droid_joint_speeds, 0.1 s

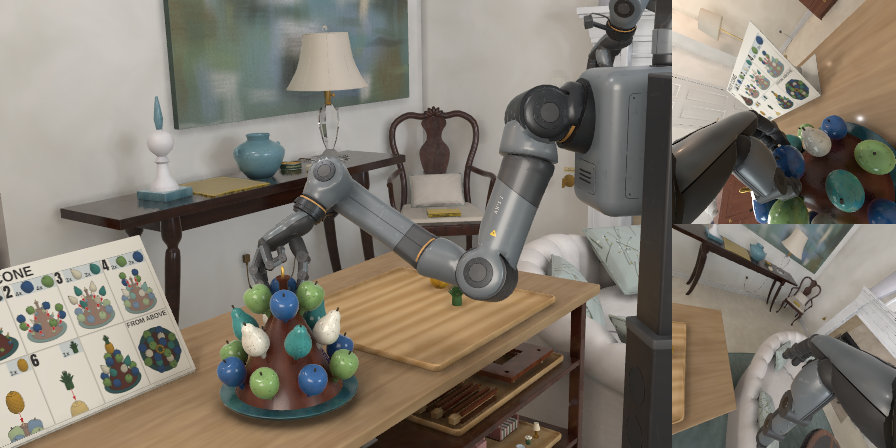R joints 84 56 -43 99 -111 99 -126, 544 -65 505, 0 0 -100, 100 0 0, 96, tips 17 -13 122, 29 106 123, 6 107 125, -18 107 121. L joints -14 16 54 111 -17 -97 16, 112 687 200, -47 -1 -88, -9 -99 6, 43, tips 17 -15 124, 26 -75 125, 6 -74 125, -14 -43 56. Torso joints 750. Base. Camera -1316 632 645, 97 -3 -23, -4 -100 -4

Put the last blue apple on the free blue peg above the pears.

[0.00, 0.00, 0.00, 0.00, 0.00, 0.00, 0.00, 0.00, 0.000, 0.000, 0.000, 0.000, 0.000, 0.000, 0.000, 0.000, 0.000, 0.000, 0.000, 0.000, 0.00, 0.02, 0.01, -0.01, 0.04, -0.02, -0.05, 0.54, -0.001, 0.029, 0.001, 0.000, -0.015, 0.000, 0.000, -0.016, 0.001, 0.000, 0.000, 0.000, 0.000, 0.000, 0.000, 0.00]
